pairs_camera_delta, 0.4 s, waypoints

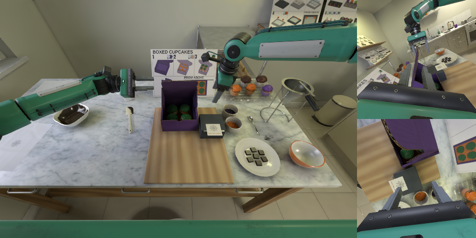R 162 -114 624, -14 55 82, 16 -81 57, 76. L -116 -150 598, 100 -2 2, 2 99 -11, 28. Base. Head 0 48. Camera 634, 0 -67 -74

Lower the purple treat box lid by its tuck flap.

R: position x=+0 y=-23 z=-7 rotation rx=-8.1 ry=-1.0 rz=-13.9 | L: position x=-1 y=+0 z=+0 rotation rx=-0.1 ry=-0.1 rz=-0.1 | base forward=+0 left=+0 turn_left=+0.0
